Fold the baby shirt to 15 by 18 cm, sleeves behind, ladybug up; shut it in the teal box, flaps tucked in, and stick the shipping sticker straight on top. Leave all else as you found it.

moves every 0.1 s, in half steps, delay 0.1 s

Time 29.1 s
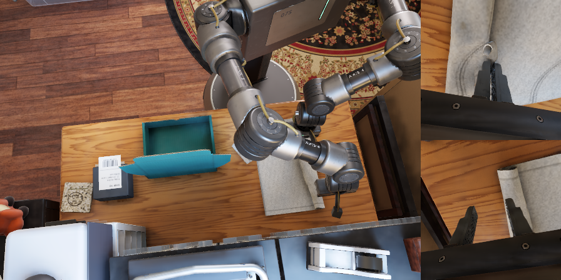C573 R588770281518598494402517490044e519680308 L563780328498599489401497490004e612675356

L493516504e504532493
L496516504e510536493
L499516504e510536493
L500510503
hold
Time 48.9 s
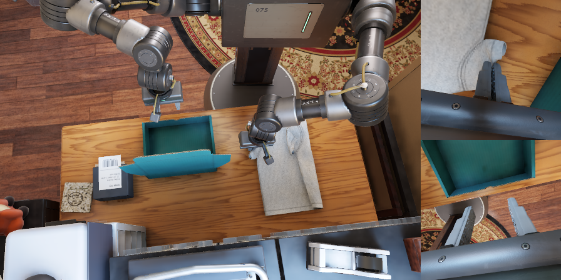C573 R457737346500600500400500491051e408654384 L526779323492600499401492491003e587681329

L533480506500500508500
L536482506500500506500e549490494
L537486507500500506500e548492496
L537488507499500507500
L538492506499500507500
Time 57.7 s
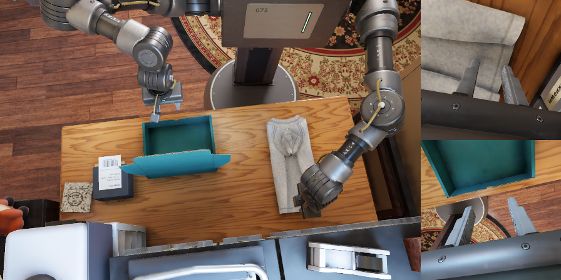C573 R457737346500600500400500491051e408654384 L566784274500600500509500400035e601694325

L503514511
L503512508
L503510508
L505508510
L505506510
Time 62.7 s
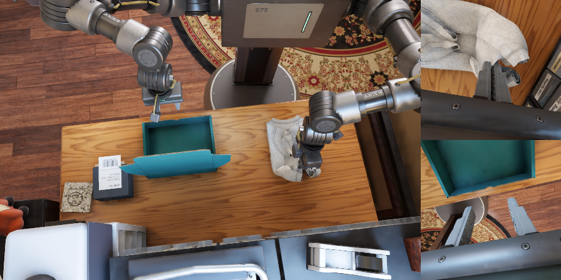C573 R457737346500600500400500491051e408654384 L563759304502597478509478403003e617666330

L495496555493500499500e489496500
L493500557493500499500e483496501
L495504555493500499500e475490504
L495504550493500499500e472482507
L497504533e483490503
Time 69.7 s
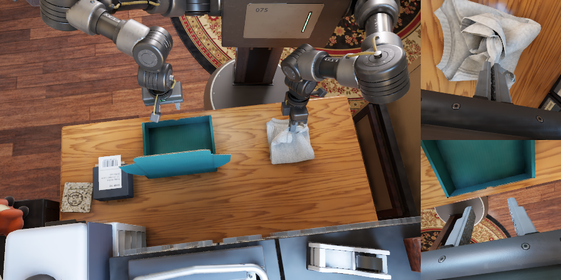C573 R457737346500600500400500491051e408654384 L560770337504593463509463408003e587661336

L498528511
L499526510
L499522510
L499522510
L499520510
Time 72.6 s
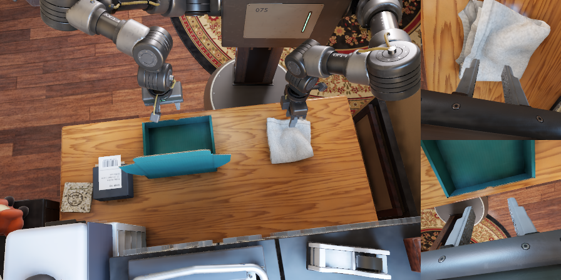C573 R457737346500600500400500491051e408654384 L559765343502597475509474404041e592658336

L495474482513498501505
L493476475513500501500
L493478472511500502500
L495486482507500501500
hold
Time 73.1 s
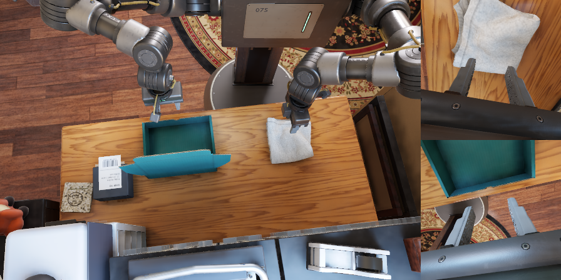C573 R457737345500600500400500491051e408654384 L557758336501599486510486401046e605655336

hold
hold
hold
R524500506500512500497 L522498488
R548500510500524500494 L543492472503500500500
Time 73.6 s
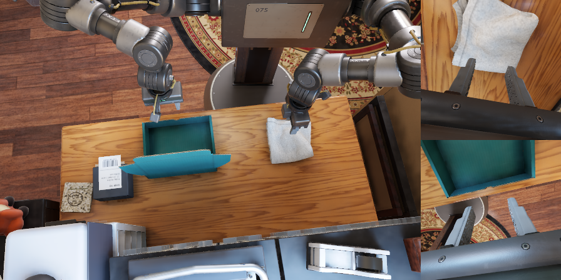C573 R457737346500600500400500492051e408654384 L557758336501599486509486401046e606655336

R564500508500530500500 L554488463504500501500
R567500505500532500500 L557488463504500501500
R562500504500532500500 L554488463504500501500e567506505
R559500501500532500496 L550488464503500500500
R562500501500532500500e562482448 L550488464503500500500
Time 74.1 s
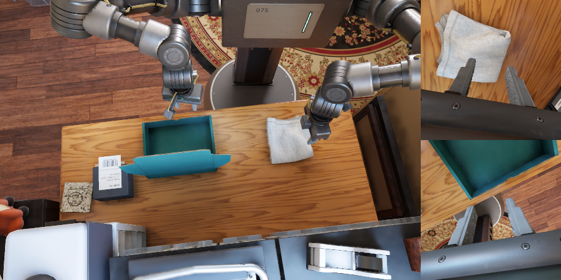C573 R473737346500600500402499519041e417649375 L571754325501600490509490401046e623654337

R566502499500532500497e563484450 L552488461504500498500
R569500496500532500500e563490450 L554488463506500500500
R569500496499532499500e562494451 L551488463
R568500498499532499500 L550488464503500500500
R569502496500532500500 L550488464503498500500
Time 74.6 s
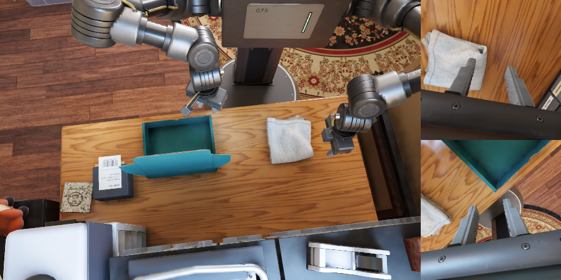C573 R490737345499600500412500547038e433643365 L585751315501600494509494401046e637654340

R573504492503534500500 L553488464504498501500
R577508485503534500497 L552488461504500501500
R584514477504534501500e587514447 L552488461
R591520470503534503497e597520446 L551488463504500498500
R596526461503534503500e603530446 L553486464504500498500
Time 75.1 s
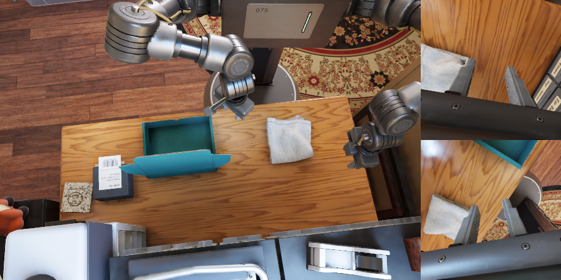C573 R510738340499600503430497571035e452643354 L598747304500600497509497400046e646655343

R598530457501534501500e600540448 L548488466503500500500
R596534453501534501500e600546454 L530494479
R596538453503534500500e601550460
R590540453504534501500
R586540455501534501500
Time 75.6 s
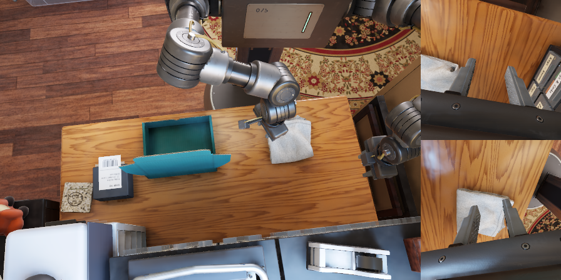C573 R536747328498600507455493589035e478650343 L607745298500600499509499400046e648655345

R576542459501534501500
R568542462501534501500
R554540471503534503500
R543538480503532503500
R531538488504520501500
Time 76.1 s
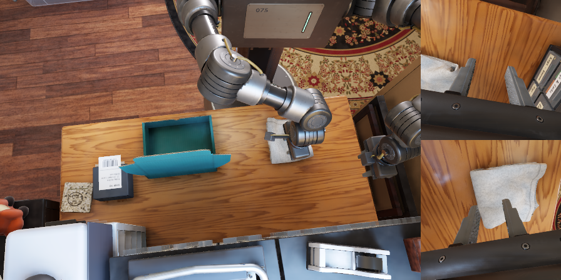C573 R554757317498599511485489598035e500663338 L606745298500600499509499400046e648655344

R525538493506506500500
R521540495506500500500
R518540498506500500500
R516542501506500500500
R513542501506500500500
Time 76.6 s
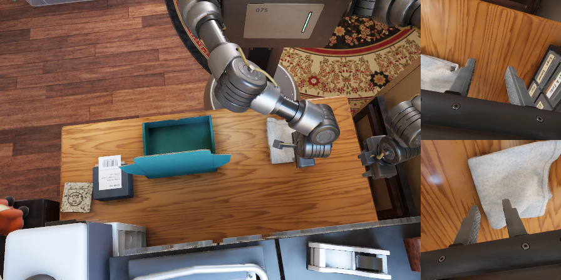C573 R561767315498599516491484598035e510674337 L606745298500600499509499400046e648655344

R509544503507500501500
R504540504507500501500
R500528506
hold
hold
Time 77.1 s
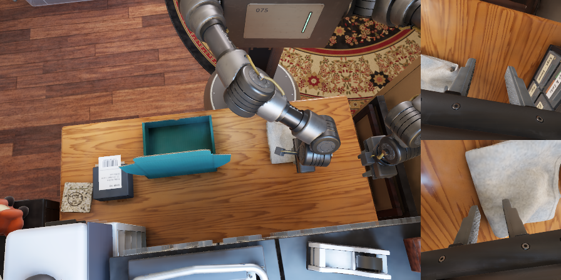C573 R563776314498598521490479597035e516682337 L606745298500600499509499400046e648655344

hold
hold
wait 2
R495504506
hold
hold
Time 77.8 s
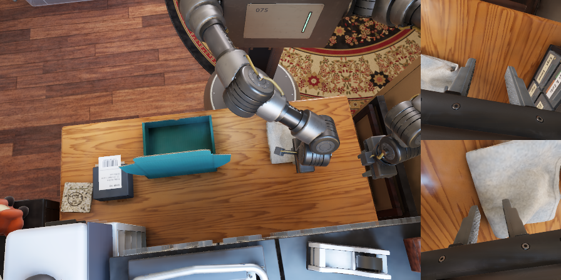C573 R562776314498598521490479597035e515682337 L606745298500600499509499400046e648655344

hold
R497514506
R497526506
R497532506
R497530506
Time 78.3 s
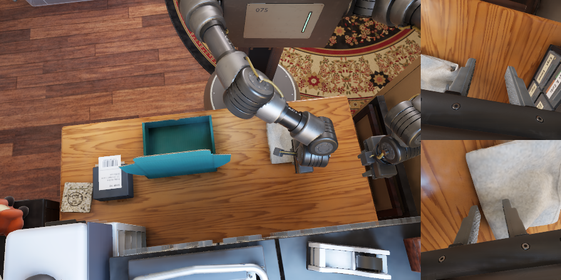C573 R562779314498598521490479597035e515684337 L606745298500600499509499400046e648655344

R499526507
R497520506
R497516506
R497514506
R497512506
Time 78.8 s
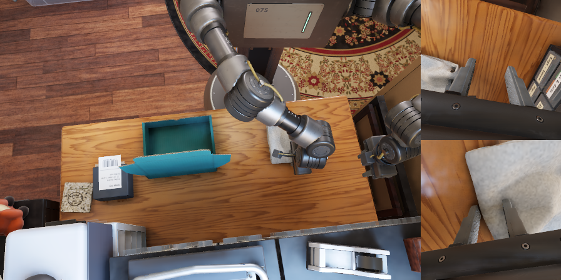C573 R562785314498598521490479597035e516689337 L606745298500600499509499400046e648655344

R497510506
R497508506
R497508506
hold
hold
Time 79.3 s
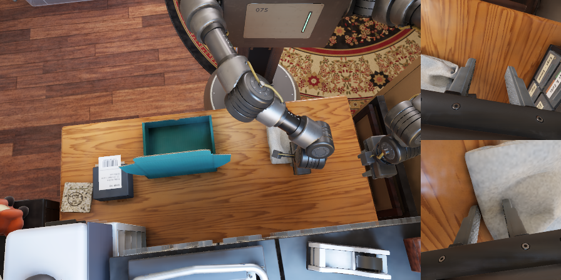C573 R562786314498598521490479597035e516690337 L606745298500600499509499400046e648655344

hold
R496506507503500500495
R496506510504500501490
R496506513504500501490
R495506514507500501500
R496504513506502500497
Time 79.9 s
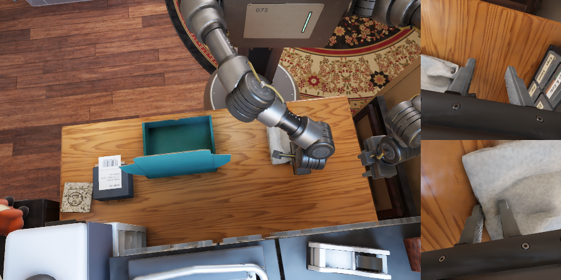C573 R562786315497597523490477597025e517690337 L606745298500600499509499400046e648655344

R496506513506502500493
R495506514507500501500
R495506514506500503496
R496504513504500501500
R495504512506500500496e516526504
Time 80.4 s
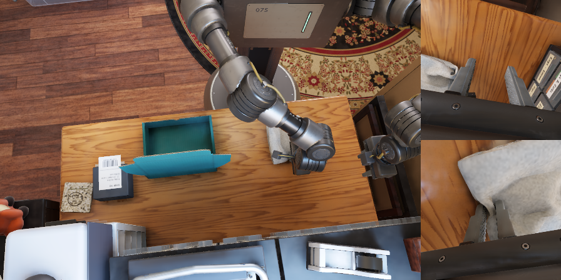C573 R562786317497596528491472596016e518691337 L606745298500600499509499400046e648655344

R495506512e514530505
R495506512503500500497
R493506513504500501500
R493506513
hold
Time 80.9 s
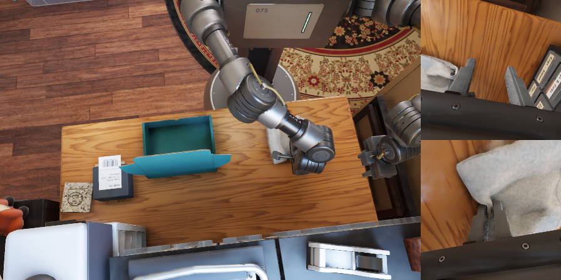C573 R562786318497595531491468594010e518693337 L606745298500600499509499400046e648655345

hold
hold
R496506510501500501496
hold
hold
hold
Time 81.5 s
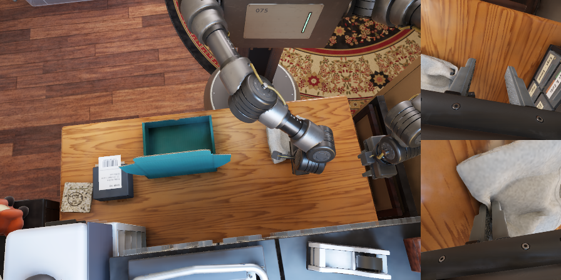C573 R562786318497595532491468594006e519694337 L606745298500600499509499400046e648655345

hold
hold
R496506507500502500490
hold
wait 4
R497500509
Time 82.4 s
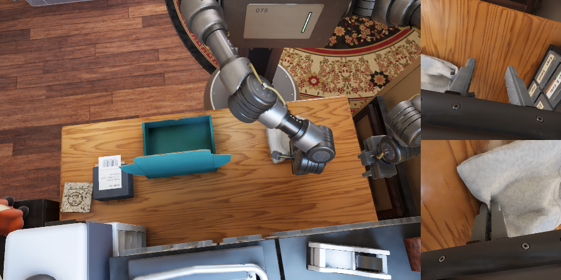C573 R562786318497595532491468594004e519694337 L606745298500600499509499400046e648655345

R497494509497500500500
R497488509
R495484509497500500500
R495480509497500500500
R495478509496500499500
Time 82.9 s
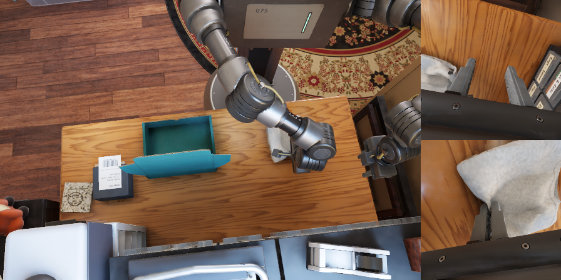C573 R562783318497595530491470595004e517691337 L606745298500600499509499400046e648655345

R498476511496500499500
R498474511493500499500
R496470513492500500500e492474500
R495468514492500500500
R495466517492500500500
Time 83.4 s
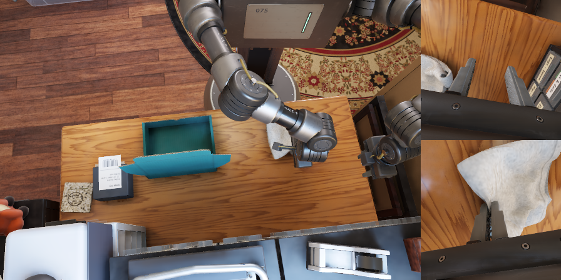C573 R561775320498597524491476597004e512684336 L606745298500600499509499400046e648655345

R495464520493500499500
R495460520493500499500
R495460520493500499500
R496460521492500500500
R496460521492500500500
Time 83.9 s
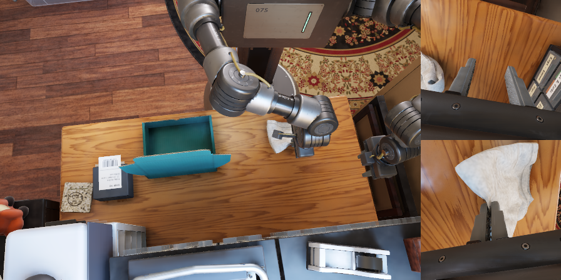C573 R560765323499599516490484598004e506676336 L606745298500600499509499400046e648655344

R495460523492500500500
R495462520493500499500
R495464520493500499500
R495462520493500499500
R492462520492500500500
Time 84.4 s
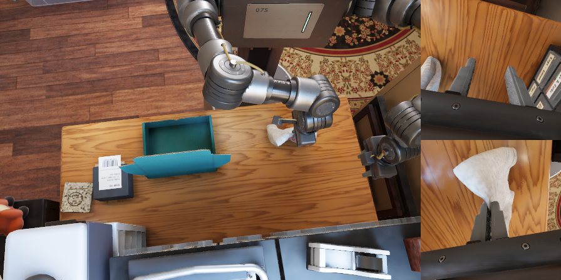C573 R559755328500600509490491599004e502668337 L606745298500600499509499400046e648655344

R489462520492500500500e490470510
R491464522494500500500e489462515
R491462522494500500500e489456520
R488462522493500499500e486462517
R489464520493500499500
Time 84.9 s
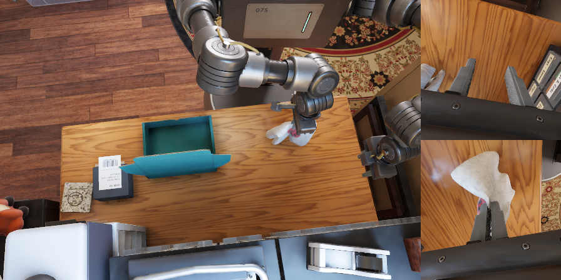C573 R557744332500600502491498600004e498657341 L606745298500600499509499400046e648655344

R493478516
hold
R500502503
hold
hold
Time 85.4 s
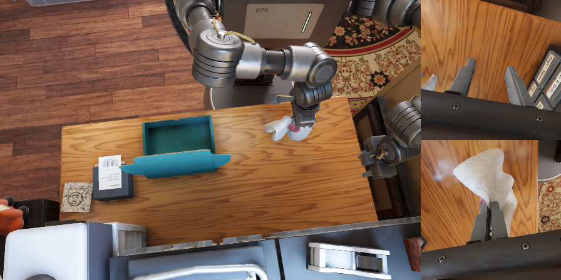C573 R556740334500600500490500600004e496652343 L606745298500600499509499400046e648655344

hold
hold
R502500504
hold
hold
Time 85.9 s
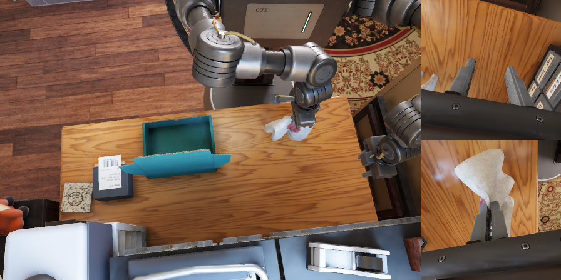C573 R556740334500600500490500600004e496652343 L606745298500600499509499400046e648655344

hold
R499502504
hold
hold
hold
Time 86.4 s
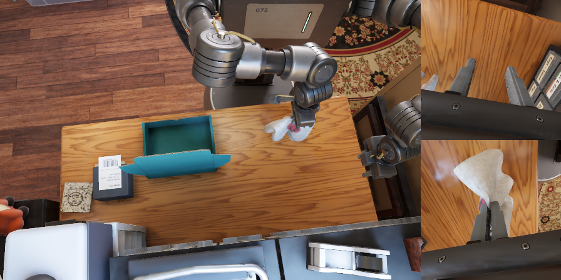C573 R556740334500600500490500600004e496652343 L606745298500600499509499400046e648655344

hold
hold
hold
hold
hold
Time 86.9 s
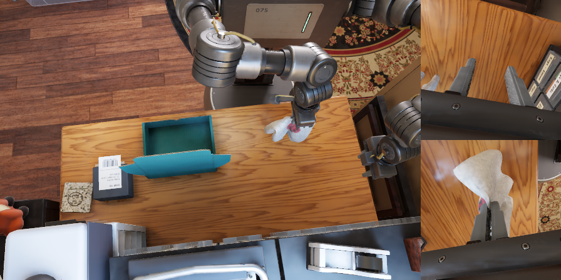C573 R556740334500600500490500600004e496652343 L606745298500600499509499400046e648655344

hold
hold
hold
hold
hold
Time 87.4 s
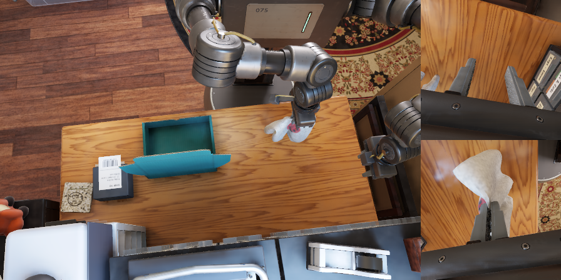C573 R556740334500600500490500600004e496652343 L606745298500600499509499400046e648655344

hold
hold
hold
hold
hold
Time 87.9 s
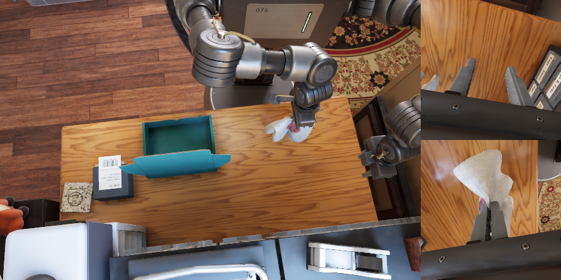C573 R556740334500600500490500600004e496652343 L606745298500600499509499400046e648655344

hold
hold
hold
R486486509499486501500
R472470515497472500500
R462462517499466499500
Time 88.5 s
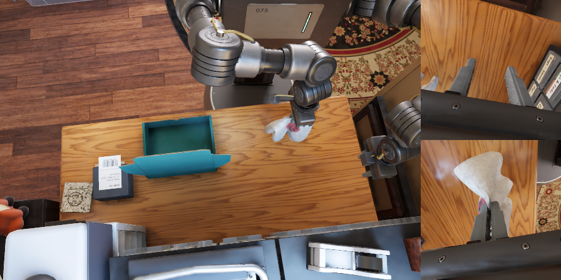C573 R554738335500600499484501599004e496651344 L606745298500600499509499400046e648655344

R461464515500466500500
R461468513500466500500
R459470511499464501500
R458472510499464501500
R456474509500466500500
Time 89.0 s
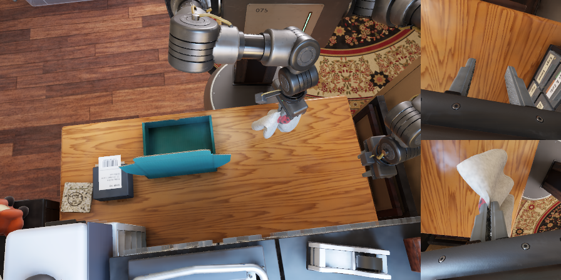C573 R544729337501600498454502589004e484643348 L606745298500600499509499400046e648655344

R455480507500466500500e457486511
R454484506499466501500
R453488503499466501500
R453492500500466500500
R450498497500466500500
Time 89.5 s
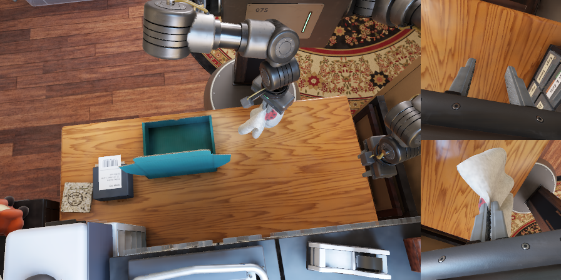C573 R532724338501600498429502571003e472638352 L606745298500600499509499400046e648655344

R447502495499468501500
R445502495499468501500
R445500495499468501500
R442500495499468501500
R442500495497468503500
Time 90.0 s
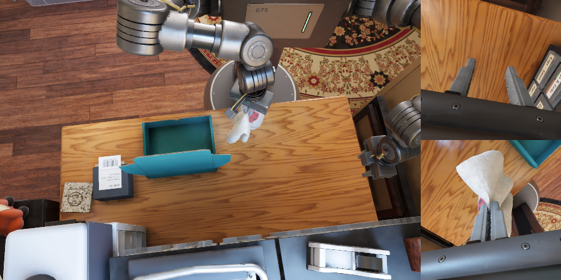C573 R517724336501600497412502547003e459638355 L606745298500600499509499400046e648655344

R438502494499468501500e454508511
R436502492499468501500
R433500492499468501500
R433500492499468501500
R432500491497468500500
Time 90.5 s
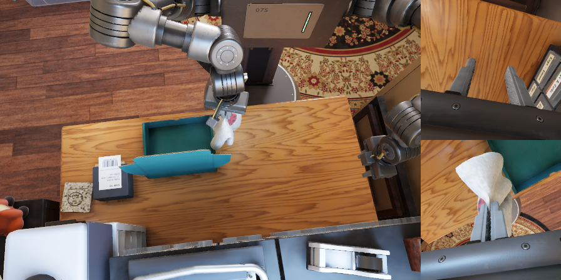C573 R500724333501600497402501519003e444639361 L606745298500600499509499400046e648655344

R429502491497468500500
R427502490497468503500
R430502490497470503500e465516514
R456500494499480501500e482510505
hold
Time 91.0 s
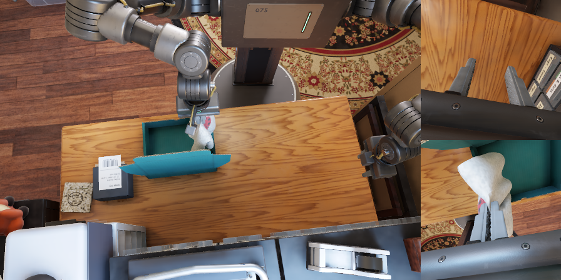C573 R482724329501600495400501492003e430642368 L606745298500600499509499400046e648655344

hold
hold
hold
hold
R503500503
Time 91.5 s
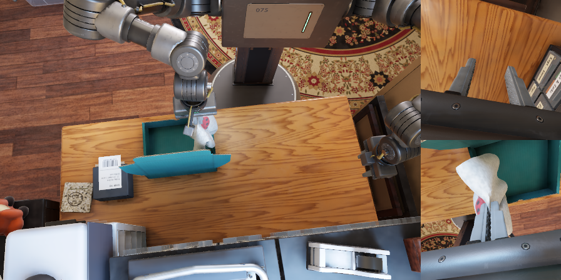C573 R481724329501600495400500491003e429642369 L606745298500600499509499400046e648655344

hold
hold
hold
hold
hold
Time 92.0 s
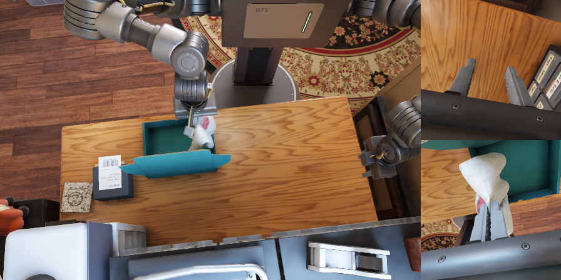C573 R482724329501600495400500491003e429642369 L606745298500600499509499400046e648655344

hold
hold
hold
hold
hold
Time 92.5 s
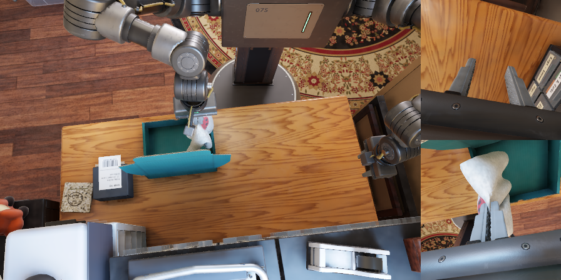C573 R482724329501600495400500491003e429642369 L606745298500600499509499400046e648655344

hold
hold
hold
hold
hold
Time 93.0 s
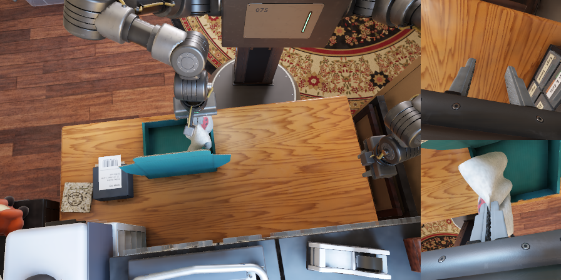C573 R482724329501600495400500491003e429642369 L606745298500600499509499400046e648655344

hold
hold
hold
hold
hold
